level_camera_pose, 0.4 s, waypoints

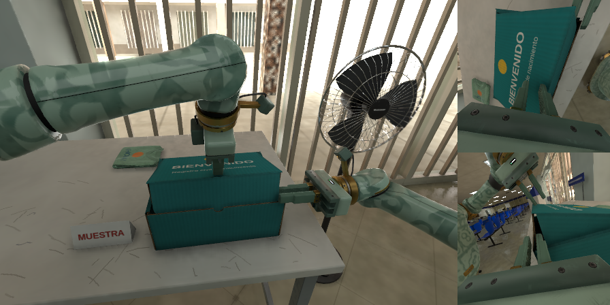R 117 311 357, -99 0 -13, -13 7 99, 12. L -23 243 374, -4 94 34, 11 35 -93, 21. Base. Head -8 30. Camera 445, 0 50 87, 100 0 0
R529578339401500487487507599012 L494561344496594534511535407021 B500500500 E500500

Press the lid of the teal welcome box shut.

R540577339401500487487506599030 L494561343496594534512535407021
